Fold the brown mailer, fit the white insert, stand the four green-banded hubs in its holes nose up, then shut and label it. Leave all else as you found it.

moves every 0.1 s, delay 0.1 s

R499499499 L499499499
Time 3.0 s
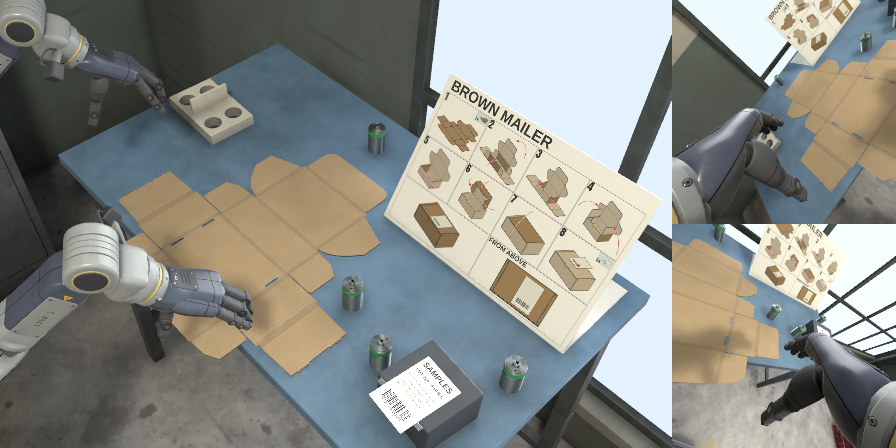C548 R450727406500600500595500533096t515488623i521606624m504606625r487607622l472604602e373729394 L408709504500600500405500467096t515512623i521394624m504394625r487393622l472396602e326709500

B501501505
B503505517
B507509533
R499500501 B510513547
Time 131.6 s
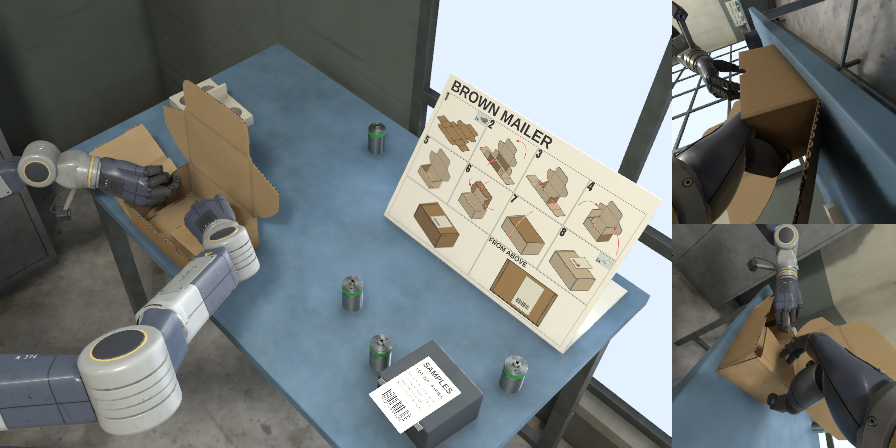C548 R447745463517587546433476570056t515512624i523584626m506581625r490540566l479539560e444674356 L421751502567538564431500572000t514460623i521448624m506448626r490457556l478459551e299753475

R498511508496501493500t500504500i500495500m500495500
R501512505495501492500t500504500i500499500m500495500
R503512503495500492500t500504500i500501500m500495500
R504513502496500493500t500504500m500495500
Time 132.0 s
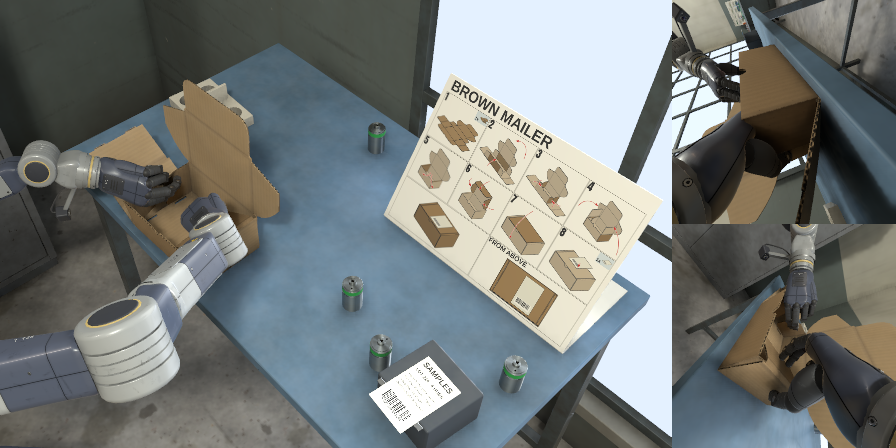C548 R447749465526588540431488572047t515517624i523581626m506575625r490540566l479539560e442670362 L421751502567538564431500572000t514460623i521448624m506448626r490457556l478459551e299753475

R504511502497500493500t500504500m501500500
R505508501497500493500t500504500
R504506500497500495500t500504500
R503504499t500504500
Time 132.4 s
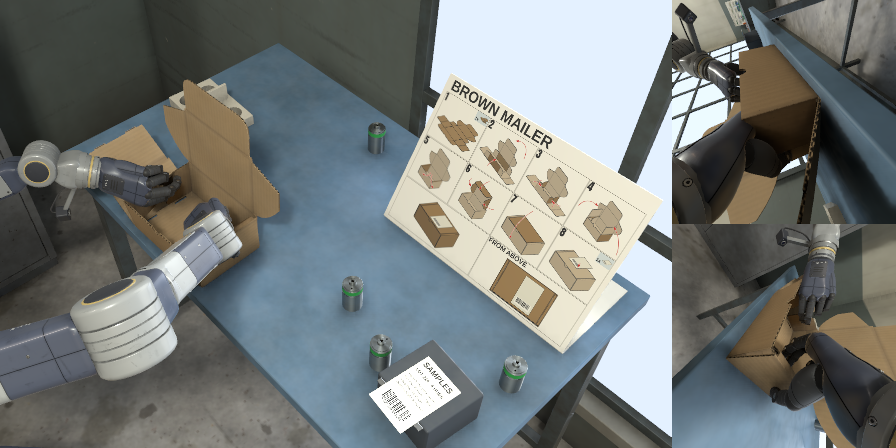C548 R449753466535587535430499572043t515521624i523582626m507575625r490540566l479539560e441668366 L421751502567538564431501572000t514460623i521448624m506448626r490457556l478459551e299753475

R503502499t500504500
R503501498t500503500
R503501498t500503500
R503501498t500503500m499499500
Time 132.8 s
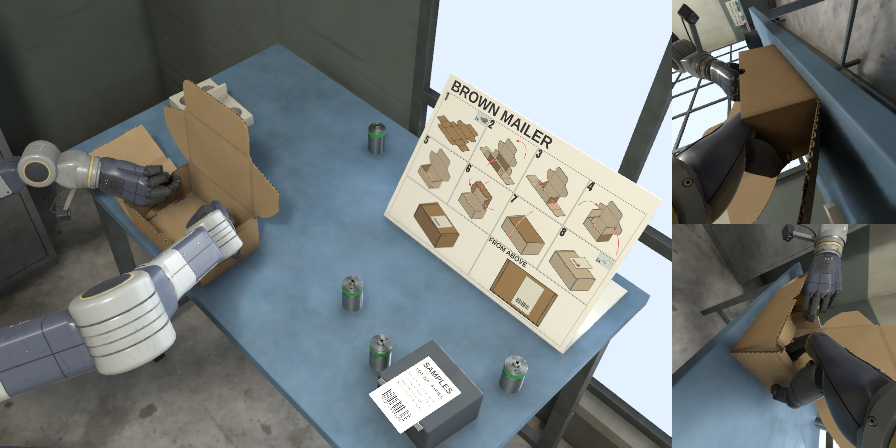C548 R450754465536587535430500572039t515526624i523583626m507577626r490540566l479539560e441668366 L421751502567538564431501572000t514460623i521448624m506448626r490457556l478459551e299753475

R503501497t500503500
R503500497t500503500
Rt500503500
R503501498t500504500
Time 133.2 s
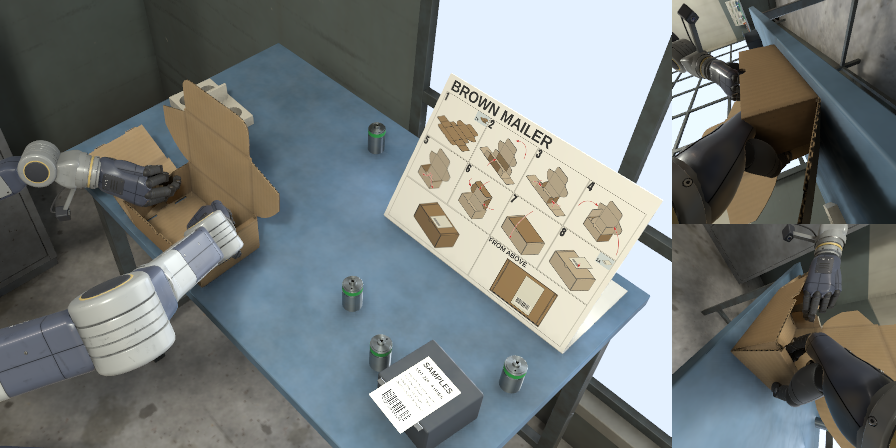C548 R451754465536587535430500572037t515528625i523583626m506578626r490540566l479539560e441668365 L421751502567538564431501572000t514460623i521448624m506448626r490457556l478459551e299753475

Rt500501499m500497499 Lt507464479i498517491
Rt501517494i499490499m500489497r500500498l500501498
Rt503531487i499482498m500481494r500500497l501500497
Rt504537481i499479496m500479492l501500497
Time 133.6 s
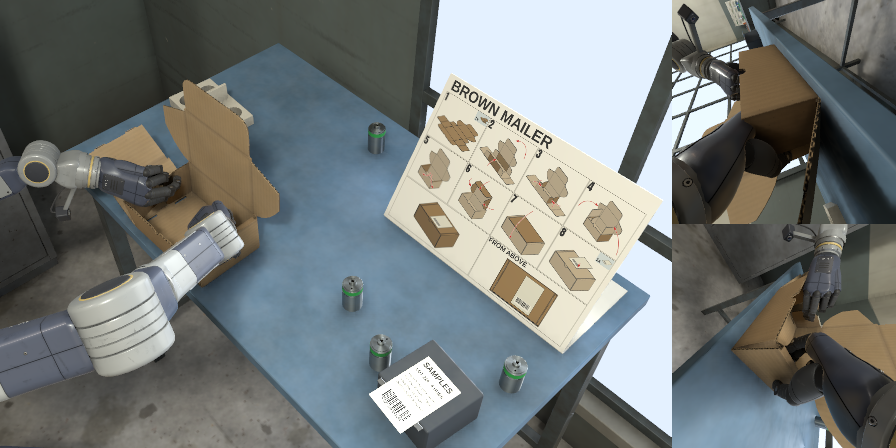C548 R452754464536587534431501572021t516537622i523574625m506570624r490541564l479539558e441668365 L421751502567538564431500572000t514460623i521448624m506448626r490457556l478459551e299753475

Rt504531483m499486494r500500497l501500497
Rt503532483i499490497m499487496r500500497
Rm499487496r500500497l500500498
Rt503532483i499490498m500486496l500500498
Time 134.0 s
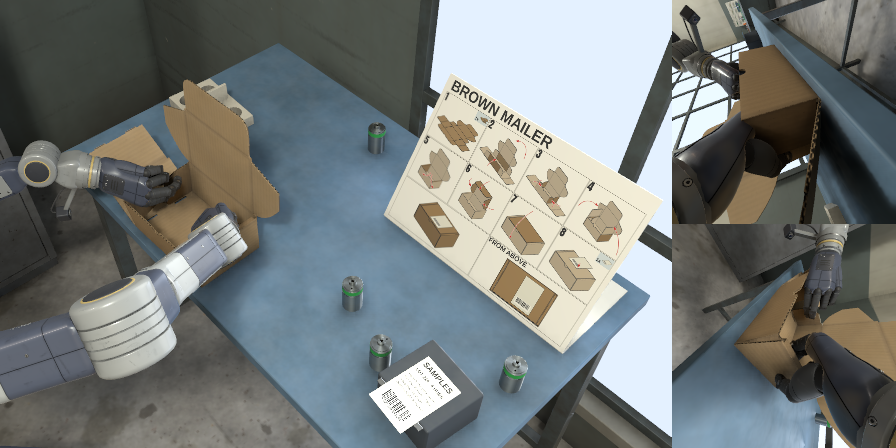C548 R453754463537587534431501572008t516542622i522565623m506564623r490541561l479539555e441668365 L421751502567538563431500573000t514460623i521448624m506449626r490457556l478459551e299753475

Rt504532482m500486495r500501497l500500498
R495499503t504532481i499491497m499485494l500501498
R495498503t504532482r499501497l500501498
R495497503i499490497m499484494
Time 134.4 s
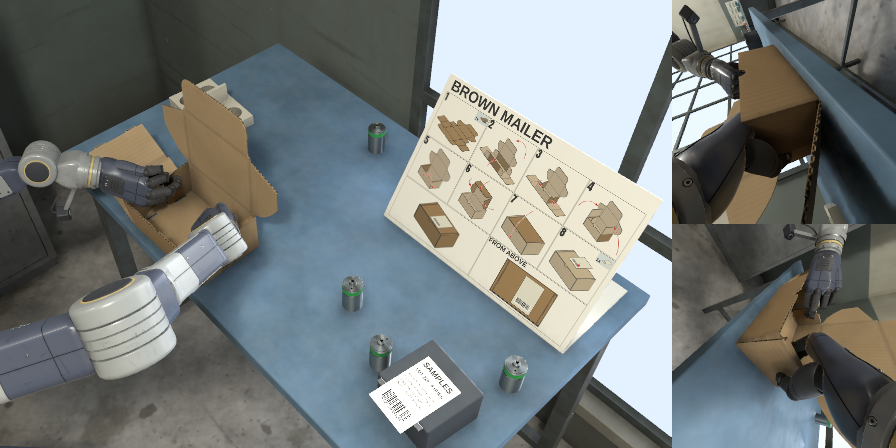C548 R453754463536587534431501572004t516544622i522563623m505562623r490542558l479540552e441668365 L421751503567538564431500573000t514460623i521448624m506449626r490457556l478459551e299753475

Rt504532481i500491497l500501499
Rr500501499
hold
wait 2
R496504503503500498500
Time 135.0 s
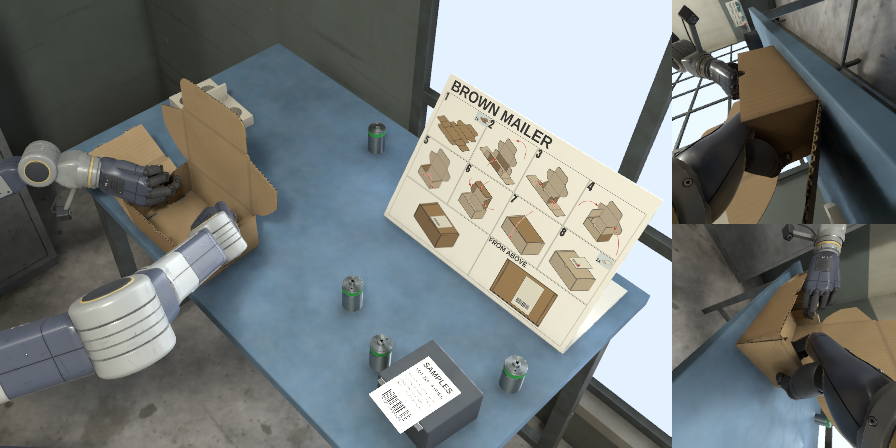C548 R453753464536587534431500572003t515544622i523563623m505562624r490543556l478541551e441668365 L421751503567538564431500573000t514460623i521448624m506449626r490457556l478459551e299753475

R496510503506500495500t504531482l500501500
R496512503508500493500
R497515503507500493500
R498518504506500493500
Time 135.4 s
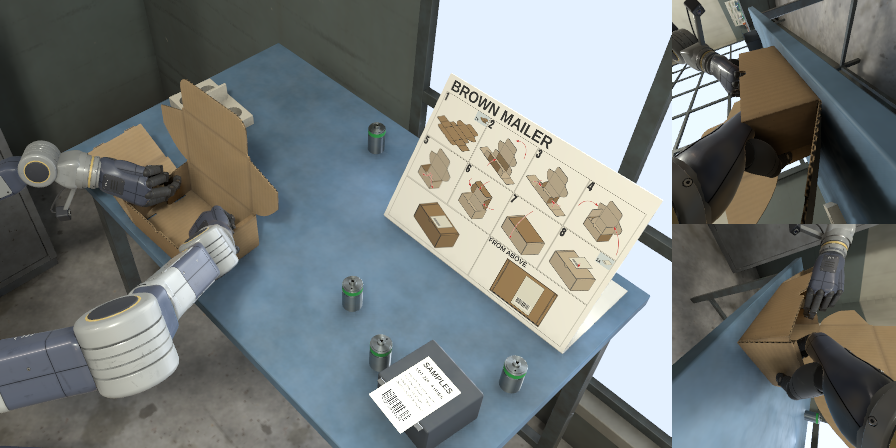C548 R453754464545578543431499573003t515544622i523562623m505562624r490544556l478542551e443673360 L421751503567538564431500572000t514460623i521448624m506449626r490457556l478459551e299753475

R499521504506500493500
R499521504503499496500
hold
hold
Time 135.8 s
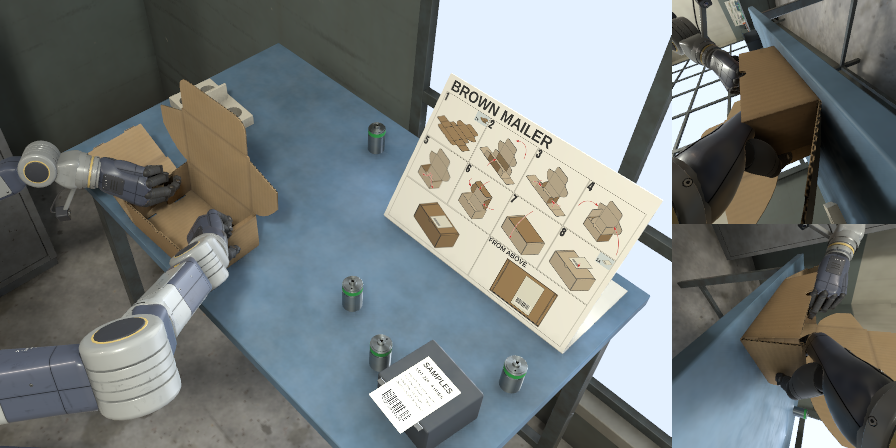C548 R453754464550573547431499573003t516544622i523562623m505562624r490544556l478542551e444676358 L421751503567538564431500572000t514460623i521448624m506449626r490457556l478459551e299753475

R498517503497499503500t505533480m500484492
R498513503494499506500
R498509503492500507500
R497505502492500508500
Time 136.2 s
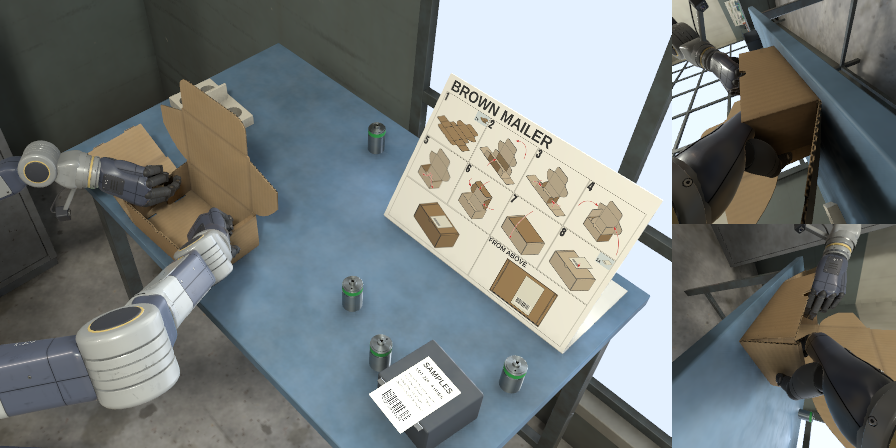C548 R453754464544580541431500573003t515544622i523562623m505562624r490544556l478542551e443672361 L421751503567538564431500572000t514460623i521448624m506449626r490457556l478459551e299753475

R496501502492500509500
R495498501493500508500
R495498501496499505500
Rt505533480i499490496
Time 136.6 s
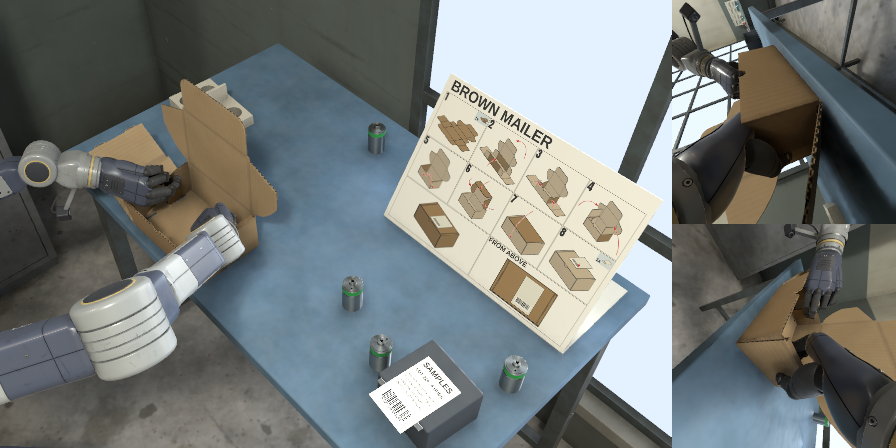C548 R452754464537586535430500572003t516544622i523563623m505562624r490544556l478542551e441668365 L421751503567538564431500572000t514459623i521448624m506449626r490457556l478459551e299753475

R496499501
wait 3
R497498501
R497497501
hold
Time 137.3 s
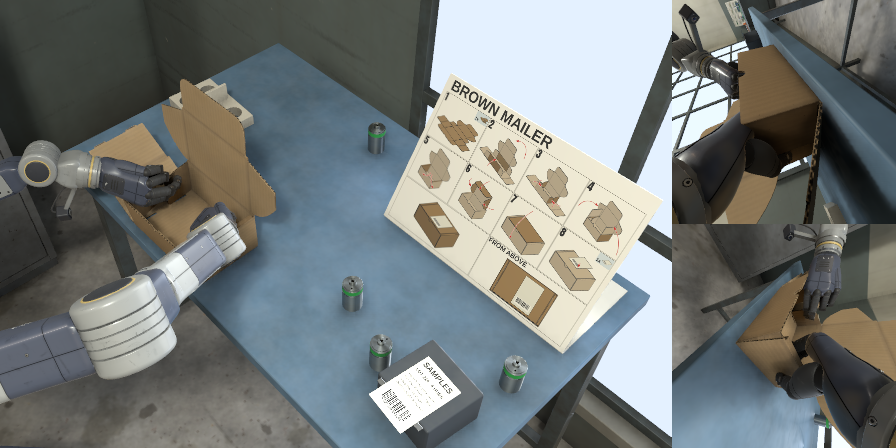C548 R452754464537586535430500572003t516544622i523563623m505562624r490544556l478542551e441668364 L421751503567538564431500573000t514459623i521448624m506449626r490457556l478459551e299753475

R497498501
hold
hold
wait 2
R498505501503501498500t504531481m500485493
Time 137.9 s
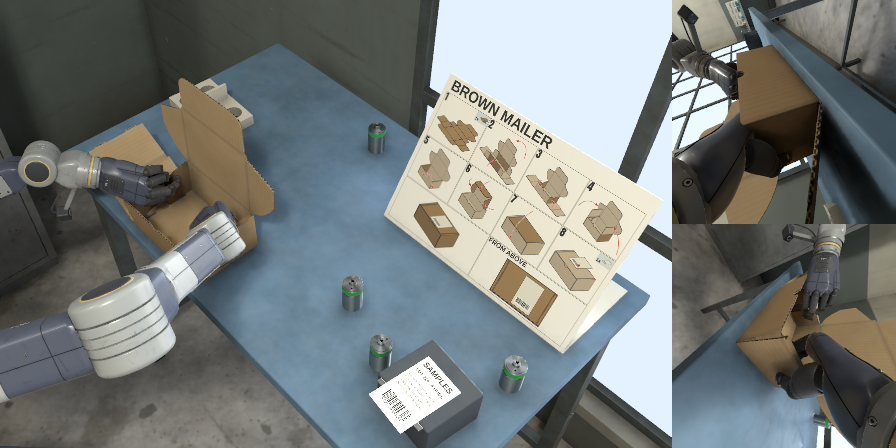C548 R452753464537586535430500572003t516544622i523563623m505562624r490544556l478542551e441668364 L421751503567538564431500573000t514459623i521448624m506449626r490457556l478459551e298753475

R498510502506501495500
R498512502507500493500t503530482i498491497
R499515502507499493500
R500520503507499493500t504531482
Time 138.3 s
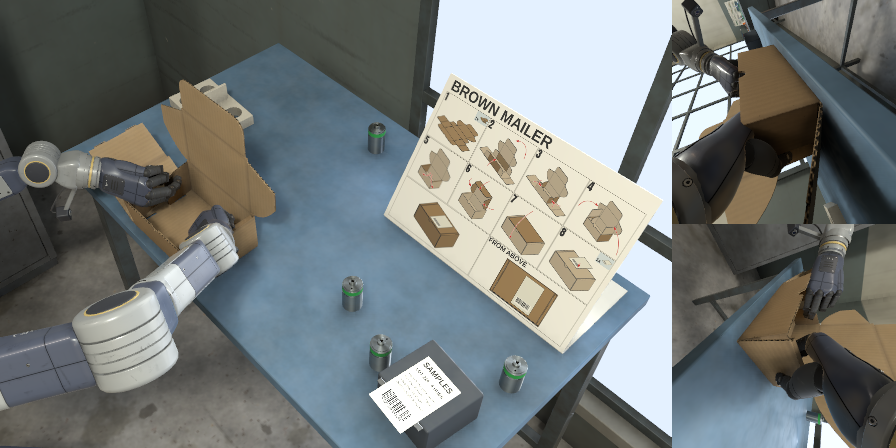C548 R452754464544579542431500572003t516544622i523562623m506562624r490544556l478542551e443673360 L421751503567538564431500572000t514459623i521448624m506449626r490457556l478459551e299753475

R501524504506500493500
R501524503503500495500t504532480i499491497
R500524503
R500524503
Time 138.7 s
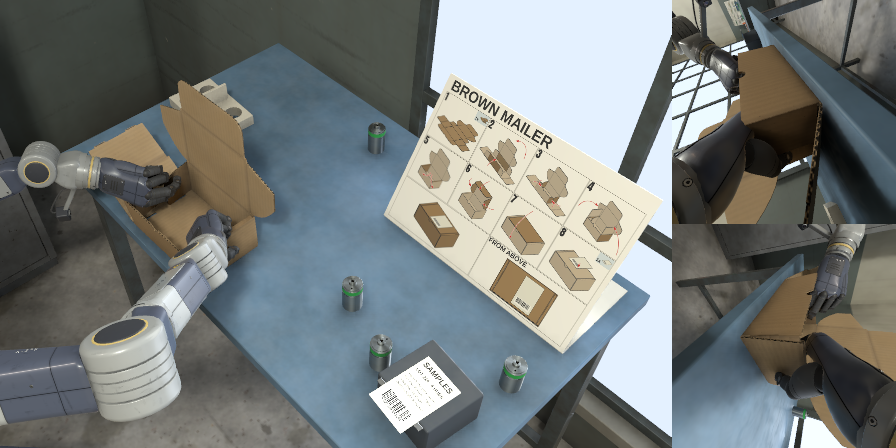C548 R453754465550572548431499573003t518544622i522562623m507562624r490544556l478542551e444676357 L421751503567538564431500572000t514459623i521448624m506449626r490457556l478459551e299753475

R500524503499499500500 Lt505465479i498519490
hold
hold
R500519503496499503500
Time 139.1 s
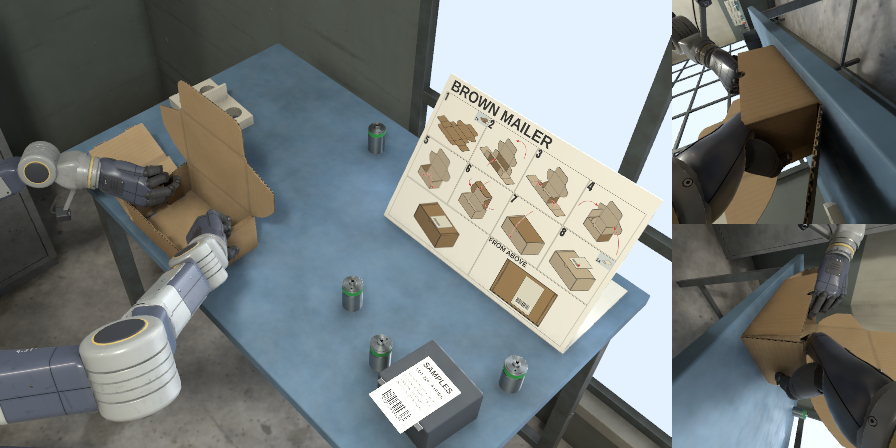C548 R453754465550572548431499573003t518544622i522562623m507562623r490544556l478542551e444676357 L421751503567538564431500572000t514460623i522448624m506449626r490457556l478459551e299753475

R499514502493499506500
R499509502492500507500
R499505502492500508500
R498501501492500509500
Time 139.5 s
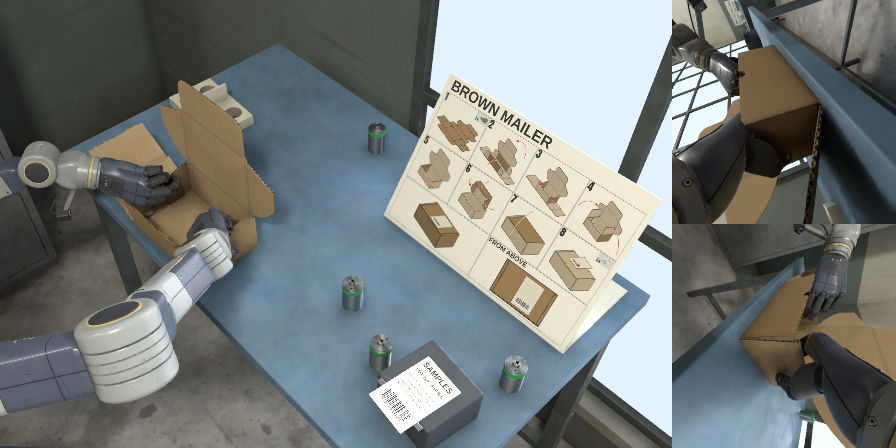C548 R452754464544580541431501572004t516544622i522562623m507562623r490544556l478542551e442670362 L421751503567538564431500572000t514459623i522448624m506449626r490457556l478459551e299753475

R497498501493500508500
R496498501496500505500
R496498501
hold
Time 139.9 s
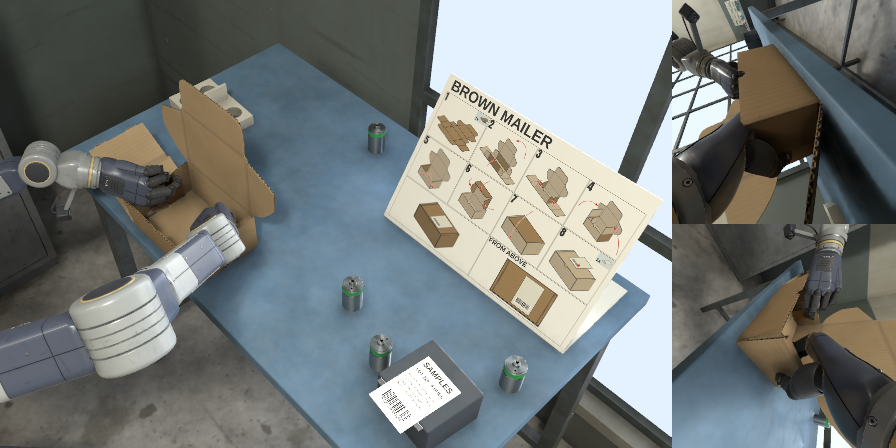C548 R452754464537586535431500572004t516544622i522563623m506562623r490544556l478542551e441668365 L421751503567538564431500572000t514459623i522448624m506449626r490457556l478459551e299753475

hold
hold
R497499500
R497498500
hold
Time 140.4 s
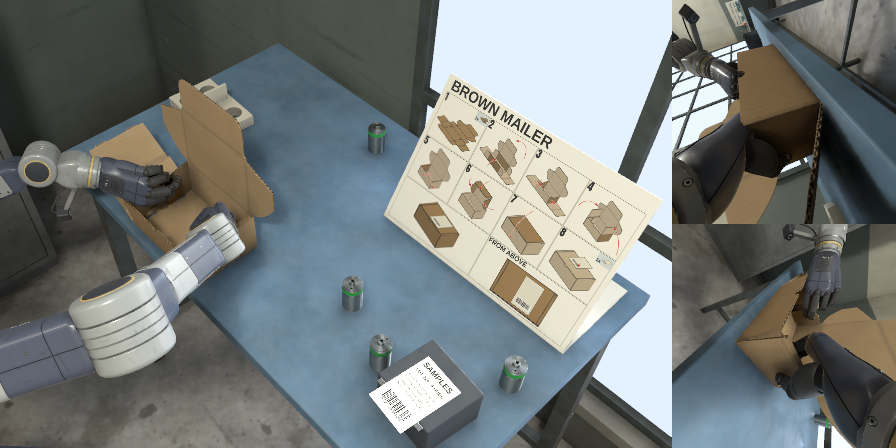C548 R452754464537586535431500572004t516544622i522563623m506562623r490544556l478542551e441668365 L421751503567538564431501573000t514459623i522448624m506449626r490457556l478459551e298753475

R498497501
hold
hold
hold
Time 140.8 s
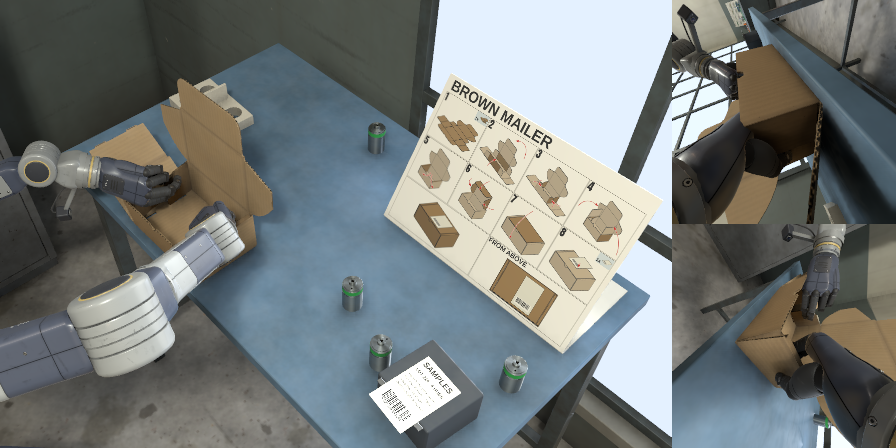C548 R452753464537586535431500572004t516544622i522563623m506562623r490544556l478542551e441667365 L421751503568538564431501573000t514459623i522448624m506449626r490457556l478459551e298753475

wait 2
R499505501502500498500
R499510501505500495500
R499512502507500493500
R500515502508500493500
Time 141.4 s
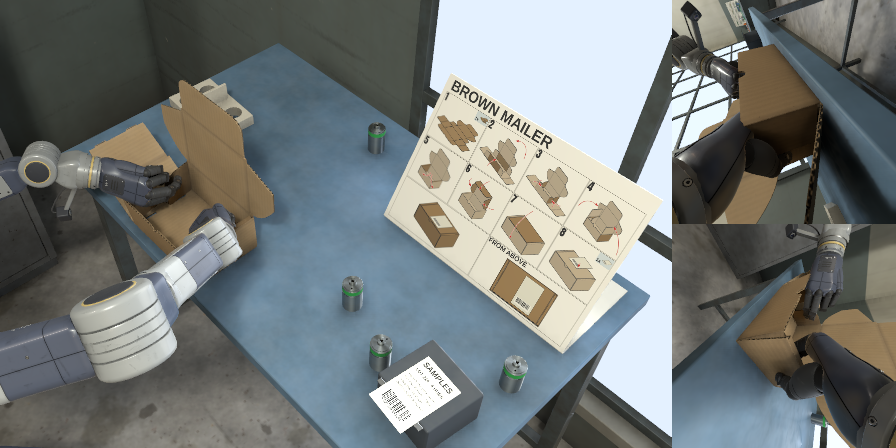C548 R452754464541582540431500572003t517544622i522562623m507562623r490544556l478542551e443670362 L421751503567538564431500572000t514459623i522448624m506449626r490457556l478459551e299753475

R501521503507500493500
R501525503506500493500
R501526503503500495500
hold
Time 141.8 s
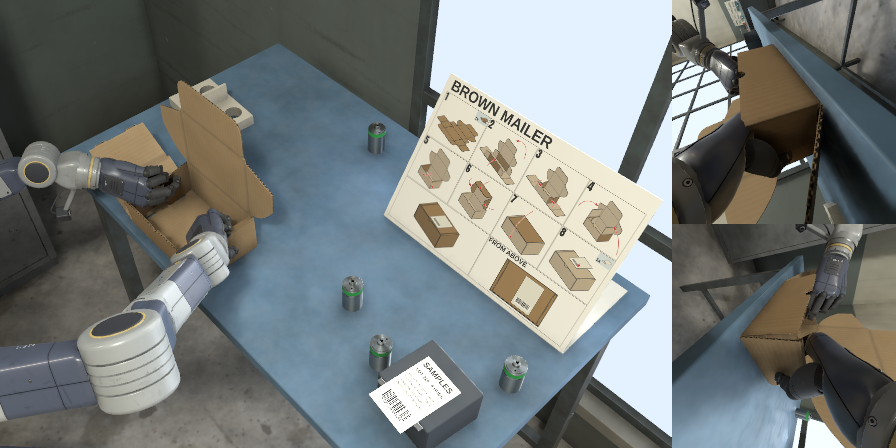C548 R452754465550572548431499573003t518544622i522562623m507562623r490545557l478542551e444676358 L421751503567538564431500572000t514459623i522448624m506449626r490457556l478459551e299753475

hold
R501519502496499503500 L501503500497500505500t504473487i498515493m498516491
R501514502494499506500 L499498499492499511500t501490497i499505498m499506497
R501513503496499504500 L499496500490499512500t500501500i498499500m500499500
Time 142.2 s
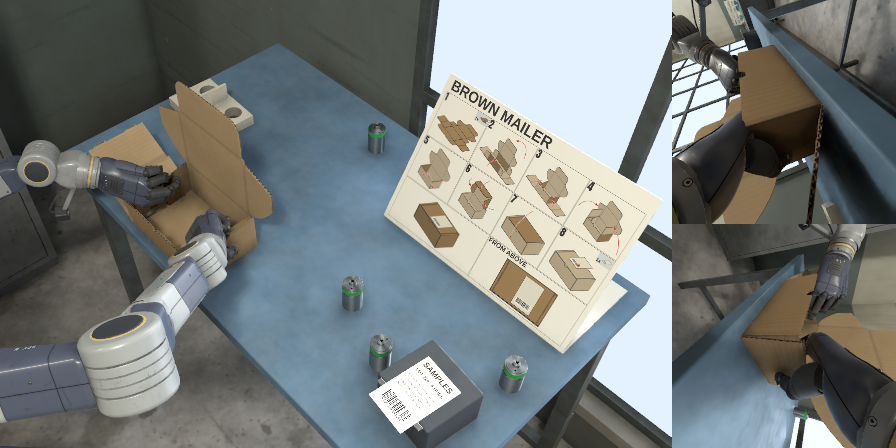C548 R452755464547575546431500572003t517543622i522562623m507561623r490544556l478542551e443673360 L420751502564545563430499572000t515460623i526448624m507449626r490457556l478459551e301751478

R501513502 L499496499489500513500t499501499i497497500m500497500
R500513500499500501500 L500495499488500513500t500502499i500497500m500496500
L501495499488500513500t500503500i500496500m500496500
L500493499489500512500t500512501i500487501m500486500r500502504l500500503
